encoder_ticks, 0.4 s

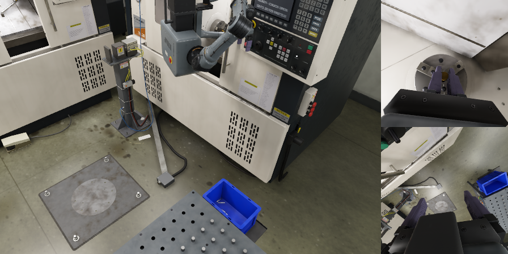R joints 160 35 -117 117 -84 57 161, 346 -186 840, 0 0 -100, 0 -100 0, 94. L joints 54 38 -54 53 32 -84 119, 660 620 539, 14 89 -44, -63 -26 -73, 18. Torso joints 569. Base. Camera -588 -1596 1660, 28 68 -68, 93 -37 2
3870,2448,718,3383,1098,2691,3885,94,2660,2481,1428,2646,2417,1090,3402,18,569,0,0,2048

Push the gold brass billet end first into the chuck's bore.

3870,2447,718,3383,1097,2691,3885,94,2653,2488,1440,2646,2416,1101,3399,0,569,0,0,2048
